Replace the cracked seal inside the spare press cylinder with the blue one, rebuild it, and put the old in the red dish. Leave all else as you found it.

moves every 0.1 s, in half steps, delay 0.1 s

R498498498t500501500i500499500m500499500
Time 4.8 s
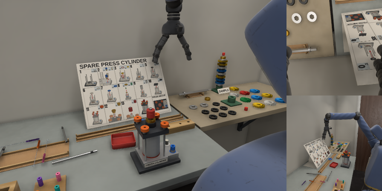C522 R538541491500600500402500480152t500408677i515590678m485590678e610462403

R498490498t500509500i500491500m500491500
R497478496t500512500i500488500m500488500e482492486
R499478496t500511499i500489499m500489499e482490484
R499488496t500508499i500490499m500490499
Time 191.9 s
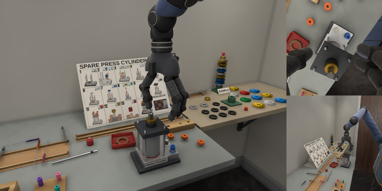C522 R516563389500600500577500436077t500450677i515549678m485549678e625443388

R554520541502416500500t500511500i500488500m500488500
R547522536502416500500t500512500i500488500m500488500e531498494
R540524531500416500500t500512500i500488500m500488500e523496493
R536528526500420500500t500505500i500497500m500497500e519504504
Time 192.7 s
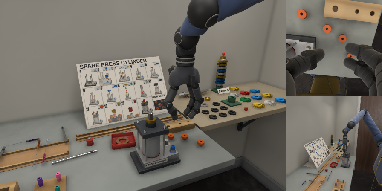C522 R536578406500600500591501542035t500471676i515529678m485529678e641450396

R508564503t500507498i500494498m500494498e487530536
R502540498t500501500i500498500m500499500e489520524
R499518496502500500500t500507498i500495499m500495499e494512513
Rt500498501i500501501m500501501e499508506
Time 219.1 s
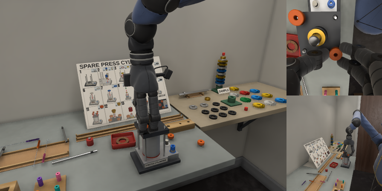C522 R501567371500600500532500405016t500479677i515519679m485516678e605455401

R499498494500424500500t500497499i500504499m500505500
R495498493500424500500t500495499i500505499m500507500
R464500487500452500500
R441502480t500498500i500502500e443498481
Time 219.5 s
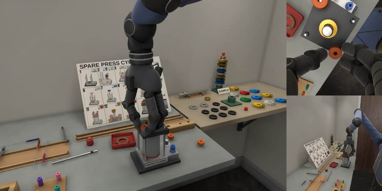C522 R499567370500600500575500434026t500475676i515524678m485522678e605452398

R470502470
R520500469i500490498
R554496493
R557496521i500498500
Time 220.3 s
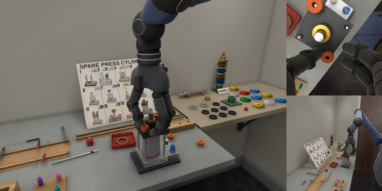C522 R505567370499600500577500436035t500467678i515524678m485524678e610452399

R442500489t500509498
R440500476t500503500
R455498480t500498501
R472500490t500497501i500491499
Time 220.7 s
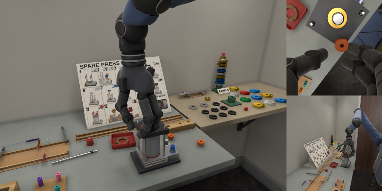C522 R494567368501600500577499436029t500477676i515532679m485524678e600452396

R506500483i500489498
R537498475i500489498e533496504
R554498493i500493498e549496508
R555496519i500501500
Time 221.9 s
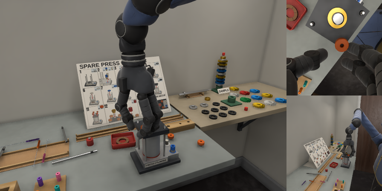C522 R494567368501600500577499436029t500476675i515532680m485524678e600452396

R506498485t500498501i500490498
R539498475i500489497
R556496493
R553498519i500499500
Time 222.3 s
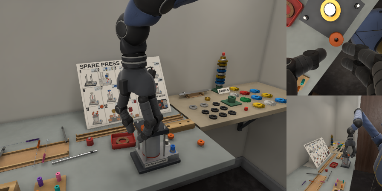C522 R498568365500600500577500436027t500474677i515522677m485524678e600452396

R542500525i500503501
R529500518e529498506
R498500514t500509498
R463502509t500511498
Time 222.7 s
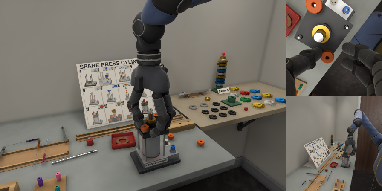C522 R505567370499600500577500436034t500467678i515524678m485524678e610452399

R442502491t500509498
R440500474t500503499
R453498478t500498500
R470500490i500491498
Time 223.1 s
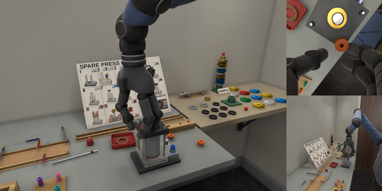C522 R494568368501600500577499436029t500477676i515532680m485524678e600452397

R506498485i500490498e508498499
R539498475i500489498e534496501
R554498493i500492498e550498512
R553498519i500499500
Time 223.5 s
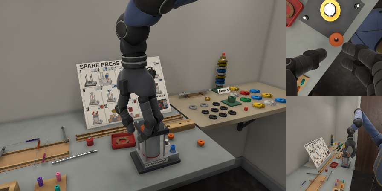C522 R498568365500600500577500436026t500475676i515522678m485524678e600452396

R542498525i500503500
R529500518i500504501
R498502514t500509499
R463502509t500510498
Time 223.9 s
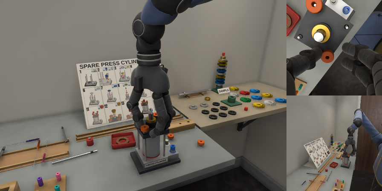C522 R505567370499600500577500436035t500467678i515524678m485524678e610452399

R442500491t500509498
R440500474t500502499e441498482
R453498478t500499500
R470500490t500497501i500491498
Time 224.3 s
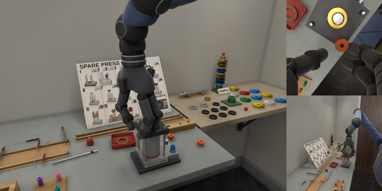C522 R494568368501600500577499436029t500477676i515532680m485524678e600452396

R506498485i500490498
R539498475i500489497
R556498493i500493498
R555498519i500499500
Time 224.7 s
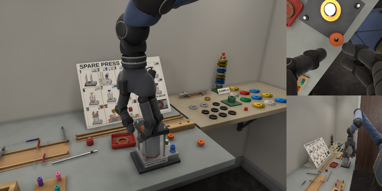C522 R498568365500600500577500436027t500474677i515522677m485525678e600452396

R542498525i500503501
R527500519
R496502515t500509498e496500499
R463502509t500511497
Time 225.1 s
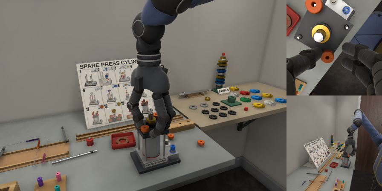C522 R505568370499600500577500436035t500467678i515524678m485525678e610453399

R442500489t500509497
R440498476t500502499
R453498480t500498501
R472500490i500491498
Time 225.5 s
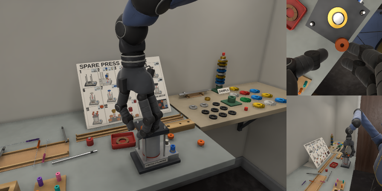C522 R494568368501600500577499436029t500477675i515532680m485524678e600453397

R508500485i500489498
R539500475i500489498e533496504
R554498493i500492498
R553496519i500499500
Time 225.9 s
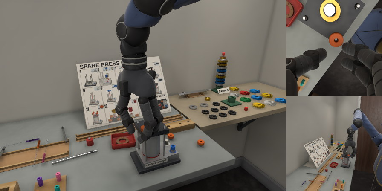C522 R498568365500600500577500436026t500475677i515522678m485525678e600452396

R542498525i500503501
R529500518i500504501
R496500515t500509498
R463500509t500511498
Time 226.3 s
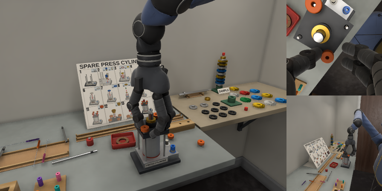C522 R505568370499600500577500436035t500467678i515524678m485525678e610453399

R442502491t500509498e442498488
R446500477t500502499
R490496485t500498500
R531496508i500491498
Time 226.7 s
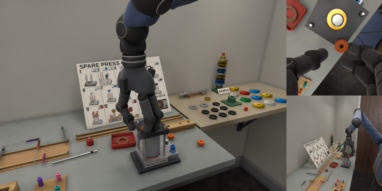C522 R496568369501600500577499436029t500477676i515532680m485524678e600453397

R534494514i500492498
R515496504
Ri500499500
Ri500501500
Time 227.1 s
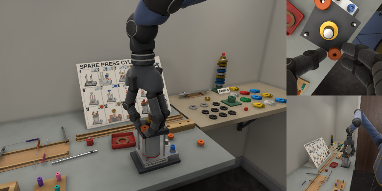C522 R501567371500600500577500436027t500475676i515523678m485524678e606453399

hold
R500498498
R500498498
R500498498
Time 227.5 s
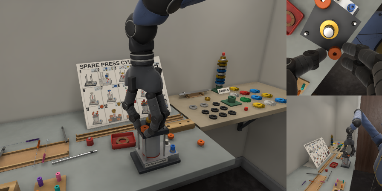C522 R501567371500600500577500436027t500475676i515524678m485524678e606453398

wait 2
R464500489
R437504478e437502484
R468504468
R520500469
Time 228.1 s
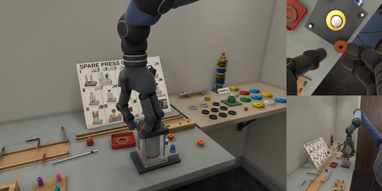C522 R495568369501600500577499436032t500474676i515533679m485525678e599453396

R554496495i500495499
R557496521i500499500
R544498524
R529500518
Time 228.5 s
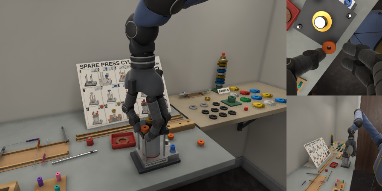C522 R502568367499600500577500436032t500470677i515524678m485525678e606453398

R496502513t500509498
R463502509t500511498e463498493
R442500491t500509498
R446498475t500502500
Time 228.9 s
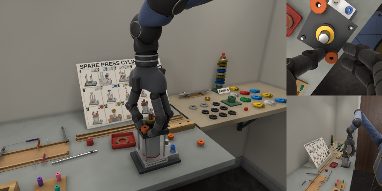C522 R502568371500600500577500436028t500474676i515525678m485525678e607453399

R488496487t500498501
R531494508t500497501i500492499
R536494513i500491498
Ri500495499
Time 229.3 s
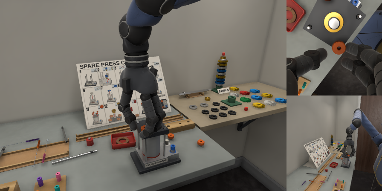C522 R499568370500600500577500436028t500475677i515527679m485525678e604453398

Ri500499500
Ri500501500
hold
Ri500501500
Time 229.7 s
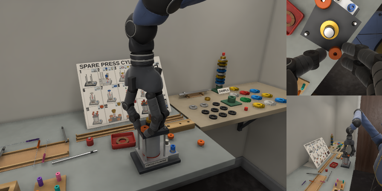C522 R501567371500600500577500436027t500474677i515523678m485524678e606453399

R500498498500484500500t500502499i500499500m500499500
R499500496500456500500t500507498i500495499m500495499e502490488
R497502496500438500500t500502500i500499500m500498500
R499500496500432500500t500506499i500496499m500495499
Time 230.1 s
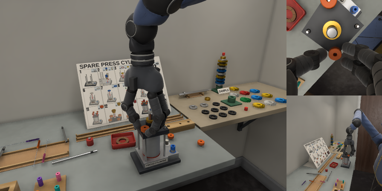C522 R501568371500600500586500449024t500477676i515523678m485523678e606452397

R498500498500444500500t500508497i500494498m500494498
R498500498500470500500t500513495i500490497m500490497
hold
R497498496500502500500t500511496i500491497m500493498
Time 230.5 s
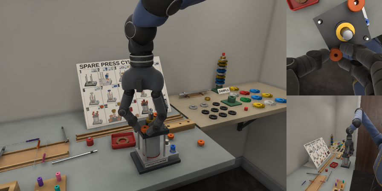C522 R501568371500600500599500485015t500481675i515519677m485518676e606450395

R498498498500528500500e501504504
R498498498502564500500
R500498500502588500500
R500498500500596500500i500491497e500522528
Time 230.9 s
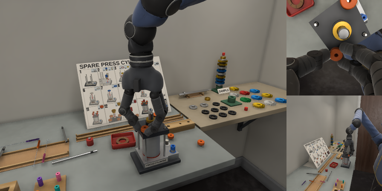C522 R500568371500600500593500463013t500482675i515519677m485517676e605451396

R500498500500598500500
R500498498502596500500
R500498500502584500500e498518518
R500498498500548500500
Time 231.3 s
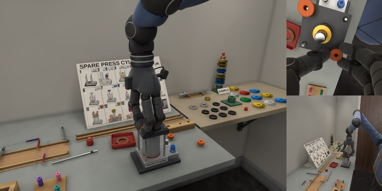C522 R501568371500600500545500411013t500482675i515518677m485517676e605456402

hold
hold
Rt500510497i500493498
Rt500504499i500497499m500497499
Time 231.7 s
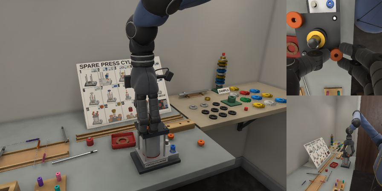C522 R501568372500600500525500403013t500482675i515518677m485517677e605457403

Rt500499500i500501500m500501500
R497498496t500498500i500502500m500502500
Rt500497500i500503500m500503500
hold
Rm500502500
Ri500501500
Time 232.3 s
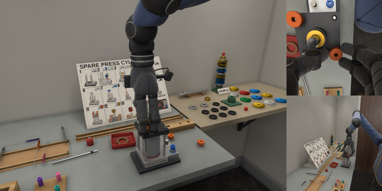C522 R501568371500600500525500403020t500478676i515521677m485520677e605457403

hold
R500488498
R500472498
R500446498t500499500m500501500
R504424501t500498501i500501501m500502501
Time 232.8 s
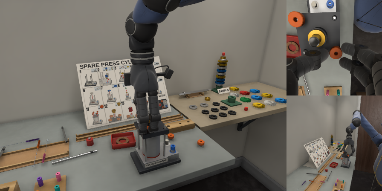C522 R501566372500600500525500403020t500478676i515522677m485521677e606456402

R528424514502506500500t500497501i500502501m500503501e549470473
R559444531502514500500i500502501e575480486
R582488542500518498500t500498500e586504513
R589534549500522498500i500501500m500501500e582530538
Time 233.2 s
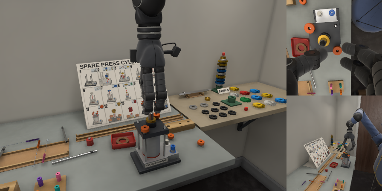C522 R507551375499600500520501402025t500476676i515523678m485523678e617450397

R587562549500524498500t500499500i500501500e577542548
R585568545500522498500e578544544
R586568543502520498500e578546540
R587566545502520500500e581550536
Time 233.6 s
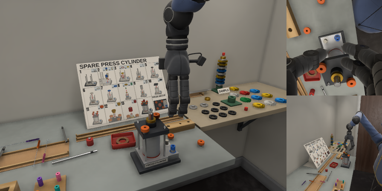C522 R527562386500600499504499400027t500474676i515524678m485524678e635458406

R587568545500522500500e581552534
R582570544500524498500e575554532
R567576534502518498500e555554531
R543578523502508498500e530550532
